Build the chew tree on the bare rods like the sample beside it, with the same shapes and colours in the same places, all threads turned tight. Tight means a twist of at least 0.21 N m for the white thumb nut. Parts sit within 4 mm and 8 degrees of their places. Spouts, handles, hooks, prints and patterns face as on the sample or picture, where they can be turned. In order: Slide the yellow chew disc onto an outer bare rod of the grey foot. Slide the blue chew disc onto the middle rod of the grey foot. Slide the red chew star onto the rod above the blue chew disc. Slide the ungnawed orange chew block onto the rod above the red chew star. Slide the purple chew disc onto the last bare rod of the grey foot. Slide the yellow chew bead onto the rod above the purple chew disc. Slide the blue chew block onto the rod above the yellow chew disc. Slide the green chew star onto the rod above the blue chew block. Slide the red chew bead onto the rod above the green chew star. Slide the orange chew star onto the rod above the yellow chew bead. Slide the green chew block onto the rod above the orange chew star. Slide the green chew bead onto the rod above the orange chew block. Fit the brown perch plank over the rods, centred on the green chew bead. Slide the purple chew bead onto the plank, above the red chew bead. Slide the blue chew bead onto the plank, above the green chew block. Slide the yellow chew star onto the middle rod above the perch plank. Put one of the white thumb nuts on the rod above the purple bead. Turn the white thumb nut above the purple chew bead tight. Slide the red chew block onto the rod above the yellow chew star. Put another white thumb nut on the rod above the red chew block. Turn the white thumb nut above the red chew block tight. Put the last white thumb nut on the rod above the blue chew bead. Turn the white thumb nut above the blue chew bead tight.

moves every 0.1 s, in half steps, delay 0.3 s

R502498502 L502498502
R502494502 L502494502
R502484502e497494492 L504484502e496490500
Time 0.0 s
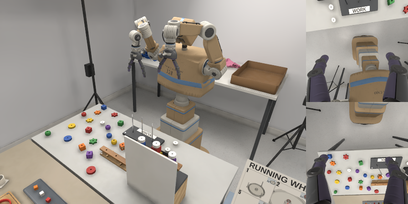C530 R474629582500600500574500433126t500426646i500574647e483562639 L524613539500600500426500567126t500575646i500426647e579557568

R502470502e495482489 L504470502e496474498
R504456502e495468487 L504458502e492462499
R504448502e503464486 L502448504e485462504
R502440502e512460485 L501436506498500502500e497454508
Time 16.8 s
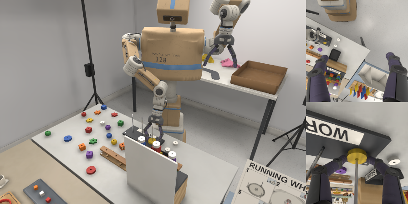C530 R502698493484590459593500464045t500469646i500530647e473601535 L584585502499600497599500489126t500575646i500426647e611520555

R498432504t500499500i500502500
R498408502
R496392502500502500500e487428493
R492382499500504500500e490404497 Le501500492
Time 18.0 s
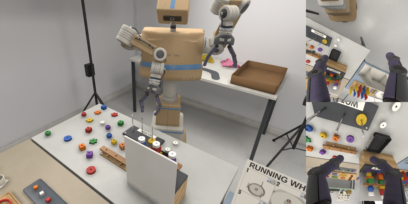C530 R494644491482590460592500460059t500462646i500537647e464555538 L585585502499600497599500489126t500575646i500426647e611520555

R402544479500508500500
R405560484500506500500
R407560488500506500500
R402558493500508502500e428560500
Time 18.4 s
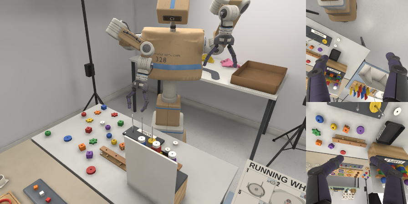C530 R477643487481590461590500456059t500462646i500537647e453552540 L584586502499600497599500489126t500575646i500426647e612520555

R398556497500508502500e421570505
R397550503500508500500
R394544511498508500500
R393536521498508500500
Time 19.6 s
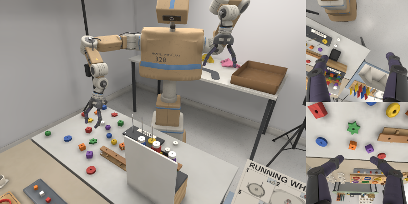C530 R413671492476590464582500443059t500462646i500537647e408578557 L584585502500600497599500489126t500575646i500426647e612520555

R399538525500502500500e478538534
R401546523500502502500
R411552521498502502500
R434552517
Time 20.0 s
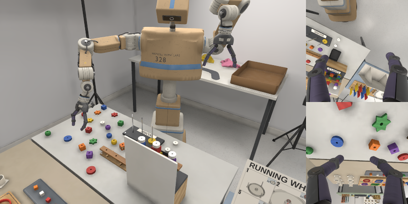C530 R392679497475590465581500441059t500462646i500537647e401584566 L584585502500600497599500489126t500575646i500426647e612520555

R460546512
R487526505
hold
R504498502
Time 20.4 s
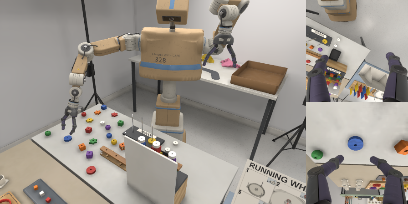C530 R375691501474590465580500441059t500462646i500537647e399591570 L584585502500600497599500489126t500575646i500426647e611521555

hold
R502498502
R504510500500502500500
R504522500
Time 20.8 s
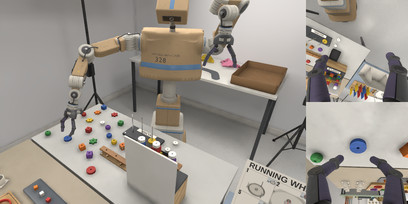C530 R374693501474590465580500441059t500462646i500537647e400594569 L584585502500600497599500489126t500575646i500426647e611521555

R504528502
R502528504
R504524502
R502518502
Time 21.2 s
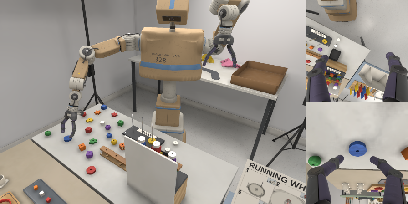C530 R374697501474590465580500440059t500462646i500537647e401596568 L584585502500600497599500489126t500575646i500426647e611521555

R502510502
R504502502
hold
hold
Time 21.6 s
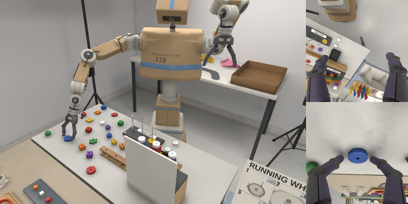C530 R374702501474590465580500440059t500462646i500537647e403600566 L584585502500600497599500489126t500575646i500426647e611521555

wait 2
R504494502
Ri500501500
hold
R504496502
hold
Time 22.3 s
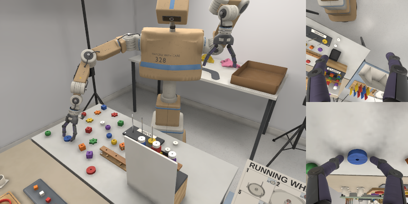C530 R374702501474590465580500440059t500462646i500538646e403600566 L584585502500600497599500489126t500575646i500426647e611521555

hold
Rt500511500i500488500
Rt500504500i500495500
Rt500503500
Rt500505500i500495500
Rt500505499i500493499
Rt500510498i500485497
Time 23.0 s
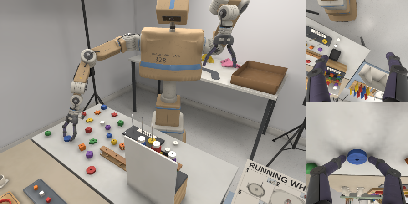C530 R374702501474590465580500440047t500468646i500532647e403600566 L584585502500600497599500489126t500575646i500426647e611521555

Rt500503499i500496499
Rt500508498i500489497
Rt500514497i500482495
Rt500515496i500479494
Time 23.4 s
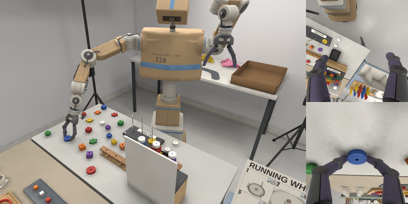C530 R374702501474590465580500440040t500471646i500528646e403600566 L584585502500600497599500489126t500575646i500426647e611521555

R506480503t500515496i500479494
R512450501i500478494
R526424503
R548410505e480442520
R568410505e487444513
R586416505
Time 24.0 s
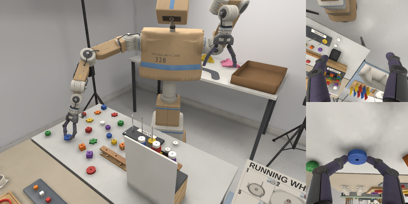C530 R376696501474590465580500440039t500473646i500528646e400595569 L584585502500600497599500489126t500575646i500426647e611521555

R598428505
R604436505
R606446505
R612452506
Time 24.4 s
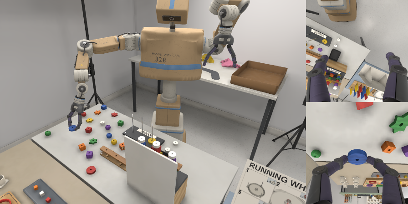C530 R390679502474590464580500440039t500473646i500528646e397585572 L584585502500600497599500489126t500575646i500426647e611520555

R614458506e541472438
R616462505
R616464507
R618466507e574464426
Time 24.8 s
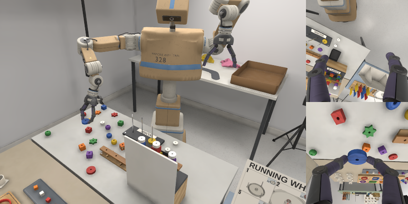C530 R411669503474590464580500440039t500473646i500528646e402580564 L584585502500600497599500489126t500575646i500426647e611520555

R618466507e593440426
R616466507e608432431
R614468508e613438444
R612468508e611448456
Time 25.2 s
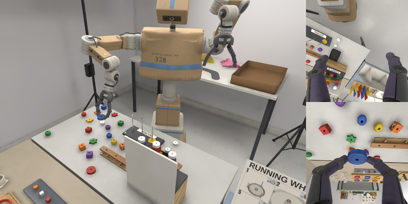C530 R432663503474590464580500440039t500473646i500528646e411576554 L584585502500600497599500489126t500575646i500426647e612520555

R614468506e616456466
R614470506e615460478
R614478504e615480482
R614494504e612490488
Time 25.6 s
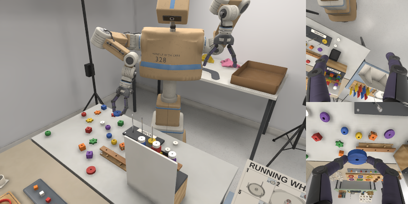C530 R458656504473590464580500440039t500473646i500528646e439560540 L584585502500600497599500489126t500575646i500426647e612520555

R596514502e601502493
R564532501
R534532502
R510518503
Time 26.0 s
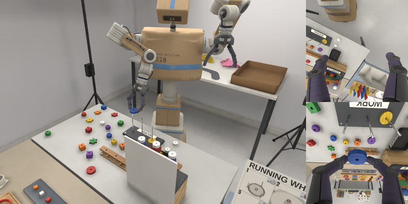C530 R481654504473590465580500440039t500473646i500528646e463557537 L584585502500600497599500489126t500575646i500426647e611520555

hold
hold
hold
hold
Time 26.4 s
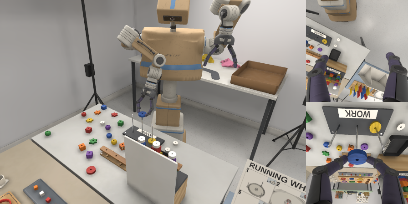C530 R488659504473590465580500440039t500473646i500528646e468561536 L585586502499600497599500489126t500575646i500426647e611520555

hold
R496498502
hold
hold
hold
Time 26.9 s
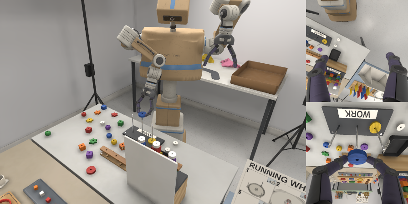C530 R487659504474590465580500440039t500473646i500528646e467561536 L584585502499600497599500489126t500575646i500426647e612520555

R500512504
R500526504
R500540504
R498550504
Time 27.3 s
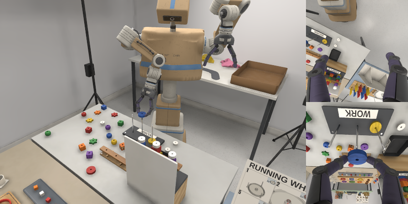C530 R487660504474590465580500440039t500473646i500528646e467561536 L584585502500600497599500489126t500575646i500426647e612520555

R498570504
R498584502e503582486
R500594502e501594488
R498594504e496596496
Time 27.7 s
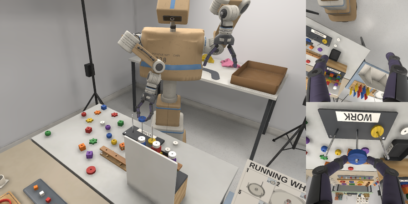C530 R487671504473590465580500440039t500473646i500528646e469570534 L584585502500600497599500489126t500575646i500426647e612520555

R500588504e496594502
R498574504e491580505
R498552504e491560507
R498530502e493538505
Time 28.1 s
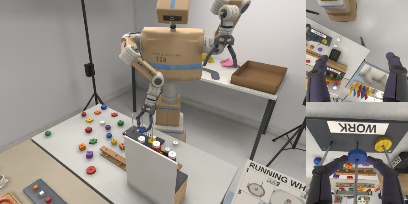C530 R487689504473590465580500440039t500472646i500528646e469585533 L584586502500600497599500489126t500575646i500426647e612520555

R500510502
hold
hold
hold
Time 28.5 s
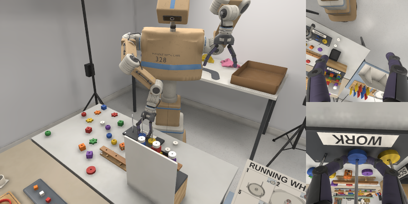C530 R487699504473590465580500440039t500472646i500528646e468598534 L584586502499600497599500489126t500575646i500426647e612520555

Rt500510498i500484496
R498496502t500503499i500494499
R498494502t500499500i500501500
R500492504t500497500i500503500
R500482504t500496500i500505500
R500472504500498500500t500491500i500508500
R502460514500494500500t500493500
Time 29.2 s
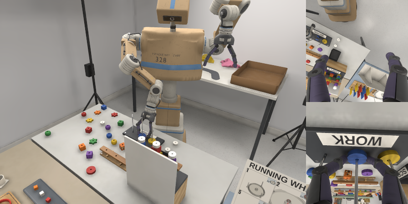C530 R487698504474590465580500440041t500471646i500529647e468598534 L584585502499600497599500489126t500575646i500426647e611520555

R505452529500486500500t500496500i500504500
R508450541500476500500
R505454547500466500500
R499462546500460500500
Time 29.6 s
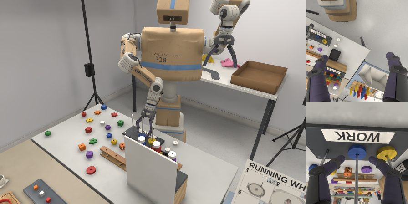C530 R488692506475590464582500442057t500463646i500536647e466592533 L584585502500600497599500489126t500575646i500426647e611520555

R489470543500460500500
R484478538500460502500
R480482534500460502500
R478486532502460500500e443482506
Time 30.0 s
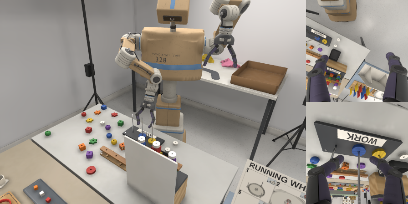C530 R489685513483590459592499460058t500463646i500537647e462587532 L584585502499600497599500489126t500575646i500426647e611520555

R479488528502460500500e435486509
R479490526500460500500e428492514
R479492524500460500500e409508522
R480492522500460500500e394520533
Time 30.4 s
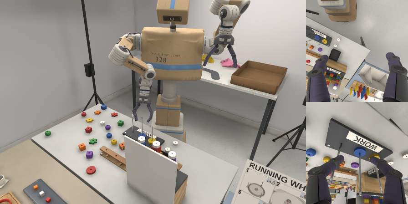C530 R485681521496590456600500492058t500463646i500537647e450583533 L584585502499600497599500489126t500575646i500426647e611520555

R482492520500458500500
R482494520500458500500
R484492518500458500500
R484494518500458500500
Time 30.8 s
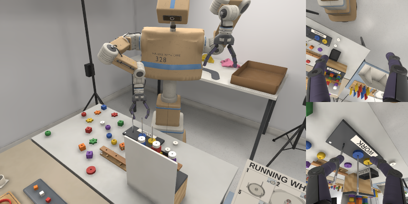C530 R482680525507590457599500516058t500463646i500537647e436584537 L584585502500600497599500489126t500575646i500426647e612520555

R484494516500458498500
R484496514500458498500
R484496514500458500500
R486496515500458500500
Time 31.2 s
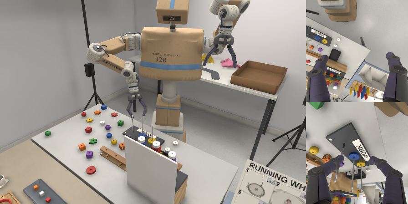C530 R478679529520590461588500547058t500463646i500537647e414587551 L584585502500600497599500489126t500575646i500426647e612520555

R486494515500458500500
R487494513500458500500
R487496513500460500500
R487496511498460500500
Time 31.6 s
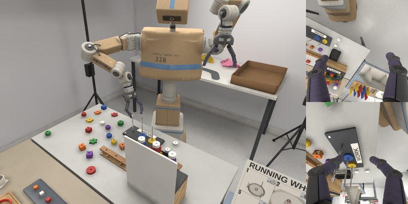C530 R475678531531590469571500570058t500463646i500537647e404588561 L584585502500600497599500489126t500575646i500426647e612520555

R487496513498458500500
R489496513500458500500
R489496511502460500500
R489496511500460502500
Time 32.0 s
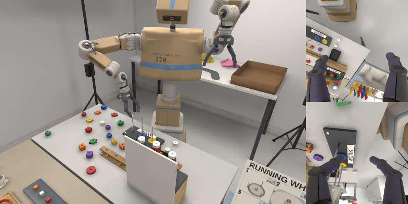C530 R472678534539590478548500588058t500463646i500537647e400587567 L584585502500600497599500489126t500575646i500426647e612520555

R487496511500460502500
R489496511500460500500
R491496511500460500500
R489496511500458500500
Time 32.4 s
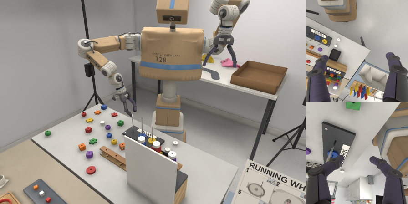C530 R470678536543590491521500598058t500463646i500537647e400585568 L584585502500600497599500489126t500575646i500426647e611520555

R489496511500460500500
R491496511500460500500
R491498511500460502500
R489498511500460502500
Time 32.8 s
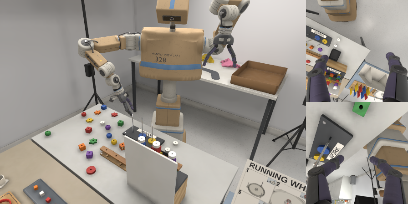C530 R467677538544590503492500600058t500463646i500537647e401584566 L584585502500600497599500489126t500575646i500426647e611520555

R491496511500460500500
R491496511500460500500e516504480
R491498511500460502500
R491498513500460502500
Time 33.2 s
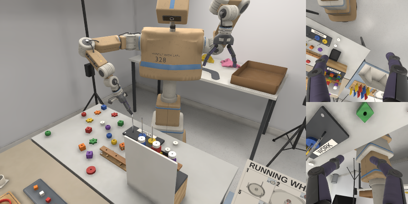C530 R464677541541590515464500593058t500463646i500537647e404582562 L584585502500600497599500489126t500575646i500426647e612520555

R491496511500460500500
R491496511500460500500
R491498511502458500500
R491498513500458502500e525498473
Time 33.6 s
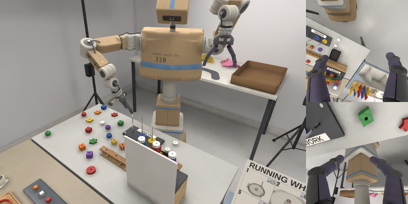C530 R462677543536590525442500581058t500463646i500537647e406582559 L584585502500600497599500489126t500575646i500426647e612520555

R491498511500460502500e523506476
R491498513500460500500e524502479
R491498513500460500500
R491498513500460500500
